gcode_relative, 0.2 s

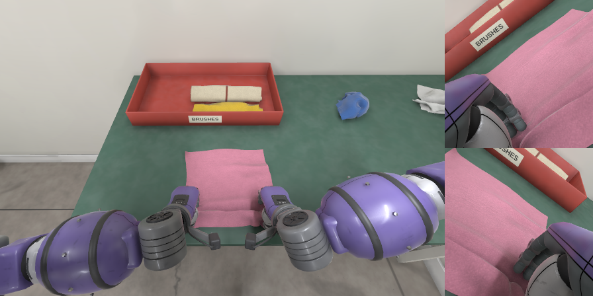R 309 -114 17, 0 0 -100, 100 0 0, 47, tips 15 16 124, 21 78 125, 4 77 125, -12 78 122. L 309 79 18, 0 0 -100, -100 0 0, 28, tips 15 -25 124, 21 -68 125, 4 -68 125, -12 -63 122. Base. Head 0 54. Camera 140 0 549, 59 0 -81, 0 -100 0

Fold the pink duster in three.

T1 G91 G1 X-0.2 Y0.0 Z6.9 A0.0 B0.0 C-0.5 S47.1
T2 G91 G1 X0.0 Y0.0 Z6.0 A0.0 B0.0 C0.0 S28.4
T2 M100 (thumb) 0.2 0.7 1.0
